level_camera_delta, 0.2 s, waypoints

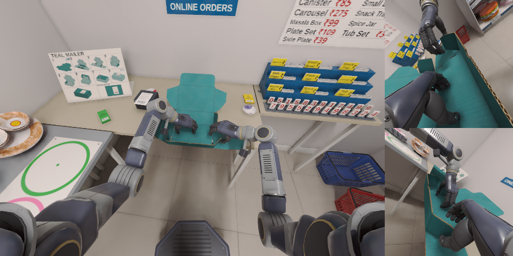R 119 565 414, -29 92 26, -77 -39 51, 46, tips 15 15 124, 21 76 125, 4 76 125, -12 76 122, -27 79 110. L -37 604 478, 0 99 16, -100 1 -8, 67, tips 14 -6 124, 20 -88 125, 4 -87 125, -13 -89 121, -28 -91 109. Base. Head 0 50. Camera 1471, 0 77 64, 100 0 0

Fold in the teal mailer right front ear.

R476494507496483496497t500504500i500500499m500500500r500500500l500500500 L497519497498501500499t501499500i501501500m500501500r500501500l500499500 B500500500
